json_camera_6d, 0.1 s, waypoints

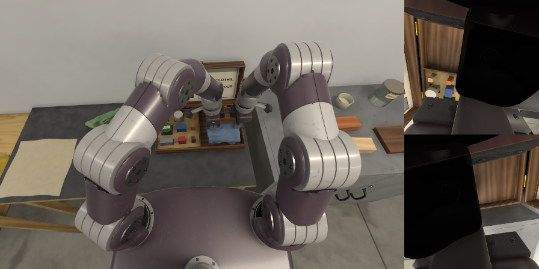R 146 -40 813, -5 49 87, -7 -87 49, 3. L 44 -33 808, 7 49 87, 8 87 -49, 2. Base. Head 0 60. Camera 830, 0 -50 -87
{"right": {"position": [0.146, -0.040, 0.813], "rotation": [-0.996, 0.037, -0.083, -0.073, -0.869, 0.490], "gripper": 0.003}, "left": {"position": [0.044, -0.033, 0.808], "rotation": [0.994, -0.103, -0.019, 0.081, 0.867, -0.491], "gripper": 0.002}, "base": [0.000, 0.000, 0.000], "head": [-0.001, 1.051]}

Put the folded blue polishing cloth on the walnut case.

{"right": {"position": [0.145, -0.044, 0.843], "rotation": [-0.996, 0.041, -0.079, -0.074, -0.879, 0.471], "gripper": 0.000}, "left": {"position": [0.042, -0.036, 0.838], "rotation": [0.994, -0.106, -0.024, 0.082, 0.880, -0.468], "gripper": 0.000}, "base": [0.000, 0.000, 0.000], "head": [-0.005, 1.050]}
